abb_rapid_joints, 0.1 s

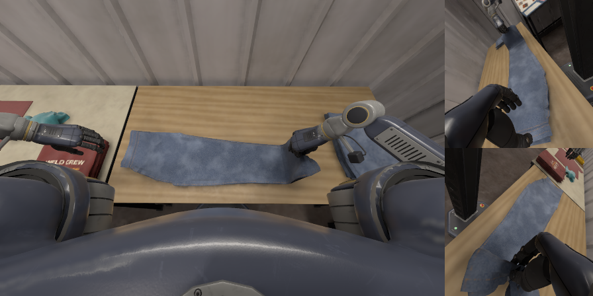R joints 89 79 -104 114 94 -73 -67, 308 -299 1001, 0 -26 -96, 0 96 -26, 4, tips 15 32 125, 23 49 125, 4 51 126, -13 47 122, -28 49 109. L joints 100 77 -88 77 113 -97 -102, 298 480 1043, 0 0 -100, -17 99 0, 55, tips 15 -12 125, 21 -81 125, 4 -82 125, -12 -82 121, -28 -84 109. Torso joints 700. Base. Head 0 66. Camera 91 0 1538, 41 0 -91, 0 -100 0
T_ROB_R: MoveAbsJ [89.3,79.0,-103.9,113.6,94.4,-72.8,-67.3], vmax, fine, tool0;
T_ROB_R: g_MoveTo 3.6;
T_ROB_R: Set_thumb [14.8,31.6,124.9];
T_ROB_R: Set_index [23.2,49.3,125.2];
T_ROB_R: Set_middle [4.2,51.0,125.6];
T_ROB_R: Set_ring [-12.9,46.6,121.8];
T_ROB_R: Set_little [-27.9,48.8,109.3];
T_ROB_L: MoveAbsJ [99.9,76.9,-88.1,76.7,113.0,-97.3,-101.7], vmax, fine, tool0;
T_ROB_L: g_MoveTo 55.0;
T_ROB_L: Set_thumb [14.9,-11.7,124.7];
T_ROB_L: Set_index [20.8,-81.4,125.2];
T_ROB_L: Set_middle [3.8,-81.8,125.2];
T_ROB_L: Set_ring [-12.3,-82.0,121.5];
T_ROB_L: Set_little [-27.6,-84.1,109.1];
Set_torso [700.1];
Set_base [0.0,0.0,0.0];
Set_head [0.1,65.9];

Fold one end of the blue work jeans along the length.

T_ROB_R: MoveAbsJ [84.6,81.4,-103.0,118.4,91.3,-72.2,-57.3], vmax, fine, tool0;
T_ROB_R: g_MoveTo 0.0;
T_ROB_R: Set_thumb [16.6,51.8,117.4];
T_ROB_R: Set_index [20.3,38.5,120.4];
T_ROB_R: Set_middle [4.6,44.7,122.5];
T_ROB_R: Set_ring [-12.8,46.5,121.8];
T_ROB_L: MoveAbsJ [100.0,77.0,-88.0,76.8,113.1,-97.4,-101.7], vmax, fine, tool0;
T_ROB_L: g_MoveTo 55.2;
T_ROB_L: Set_thumb [14.9,-11.5,124.7];
T_ROB_L: Set_index [20.8,-81.6,125.2];
T_ROB_L: Set_ring [-12.3,-82.1,121.5];
T_ROB_L: Set_little [-27.6,-84.2,109.1];
Set_torso [699.1];
Set_base [0.1,0.0,0.0];
